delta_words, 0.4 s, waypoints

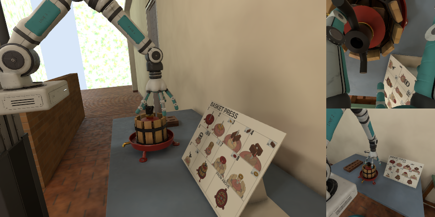R -43 249 945, 0 100 -1, 82 0 -57, 158, tips 0 -89 147, 113 -37 129, 53 73 146, -53 73 147, -109 -35 133. Base. Camera 470, -2 26 97, 100 7 0

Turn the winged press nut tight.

R right 65 down 2 near 11 tipaway 0t500498500i500500500m500500501r500501500l496499496 B500500500
